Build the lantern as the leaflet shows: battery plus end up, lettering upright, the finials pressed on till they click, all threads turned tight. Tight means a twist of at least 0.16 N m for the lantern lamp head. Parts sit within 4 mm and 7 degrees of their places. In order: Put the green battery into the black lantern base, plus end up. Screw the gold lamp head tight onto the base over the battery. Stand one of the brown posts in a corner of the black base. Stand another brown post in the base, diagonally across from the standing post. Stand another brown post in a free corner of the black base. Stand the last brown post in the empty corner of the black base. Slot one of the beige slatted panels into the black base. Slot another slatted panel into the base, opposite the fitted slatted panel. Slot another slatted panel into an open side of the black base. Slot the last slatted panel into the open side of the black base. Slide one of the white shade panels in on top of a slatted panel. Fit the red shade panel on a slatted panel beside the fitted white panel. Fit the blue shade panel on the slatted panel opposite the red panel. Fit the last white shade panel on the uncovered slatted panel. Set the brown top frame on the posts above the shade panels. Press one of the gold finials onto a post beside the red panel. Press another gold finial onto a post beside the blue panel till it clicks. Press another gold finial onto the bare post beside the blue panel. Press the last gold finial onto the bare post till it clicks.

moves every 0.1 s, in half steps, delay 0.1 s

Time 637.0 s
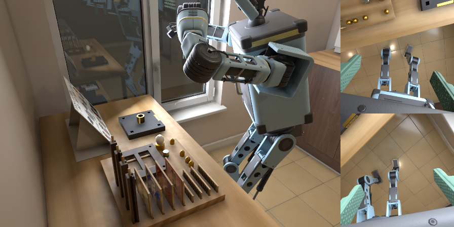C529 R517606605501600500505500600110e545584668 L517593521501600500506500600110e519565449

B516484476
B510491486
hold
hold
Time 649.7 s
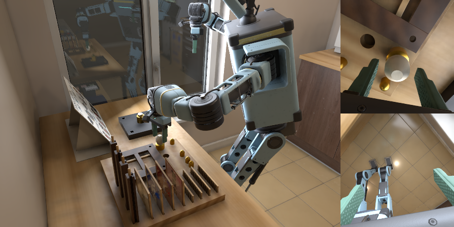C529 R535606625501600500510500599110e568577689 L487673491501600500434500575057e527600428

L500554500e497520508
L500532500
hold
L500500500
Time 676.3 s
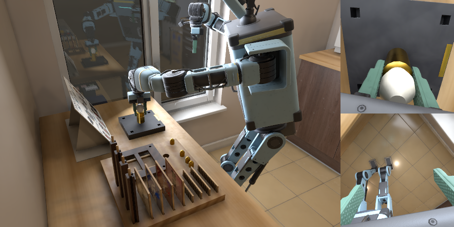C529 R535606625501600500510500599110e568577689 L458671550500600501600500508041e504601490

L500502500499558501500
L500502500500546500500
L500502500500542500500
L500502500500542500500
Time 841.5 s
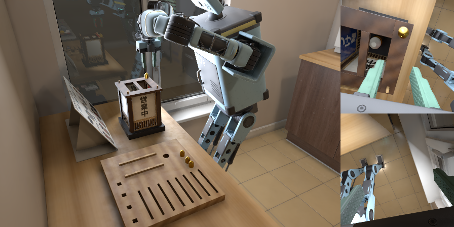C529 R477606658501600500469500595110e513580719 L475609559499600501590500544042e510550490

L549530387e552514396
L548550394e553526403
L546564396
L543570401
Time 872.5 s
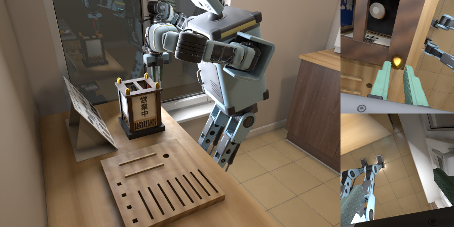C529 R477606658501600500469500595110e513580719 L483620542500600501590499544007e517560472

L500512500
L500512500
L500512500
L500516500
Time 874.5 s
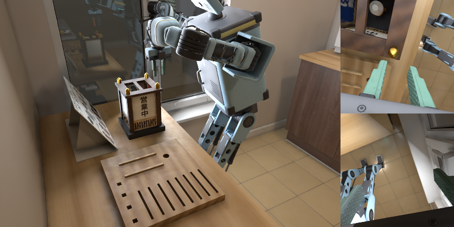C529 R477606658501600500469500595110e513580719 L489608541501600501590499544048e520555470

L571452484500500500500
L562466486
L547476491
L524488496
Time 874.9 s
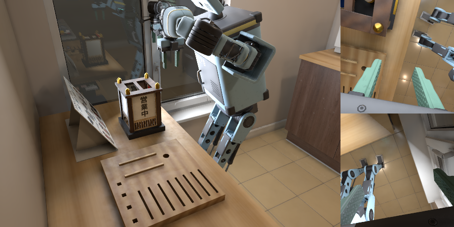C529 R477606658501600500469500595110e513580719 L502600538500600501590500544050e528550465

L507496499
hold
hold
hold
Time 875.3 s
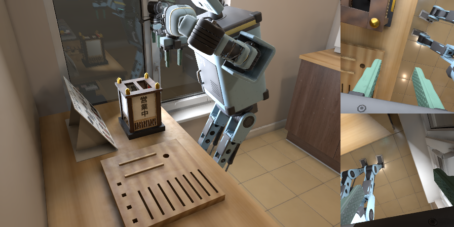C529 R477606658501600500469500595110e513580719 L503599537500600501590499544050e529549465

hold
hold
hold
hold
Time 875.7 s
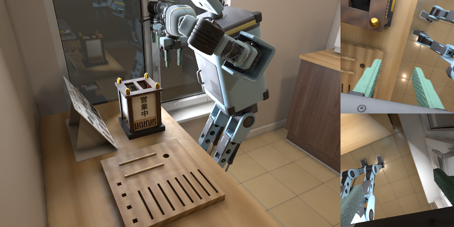C529 R477606658501600500469500595110e513580719 L503599537500600501590499544050e529549465

hold
hold
hold
hold
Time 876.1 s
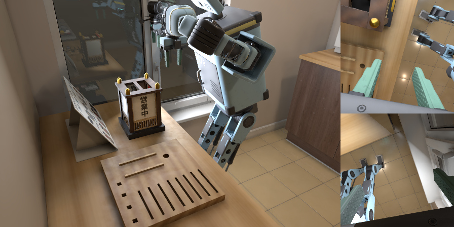C529 R477606658501600500469500595110e513580719 L503599537500600501590499544050e528549465

done
